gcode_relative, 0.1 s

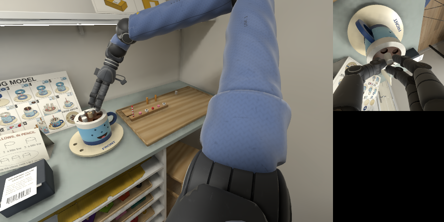R 647 -401 181, 12 57 -82, -68 64 35, 3, tips 0 -16 176, 15 18 178, -15 3 175. Base. Head -60 32. Camera 99 -85 493, 43 -73 -53, -86 -51 0

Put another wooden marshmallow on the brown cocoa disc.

G91 G1 X0.3 Y-0.2 Z-2.3 A0.0 B0.0 C0.0 S0.0
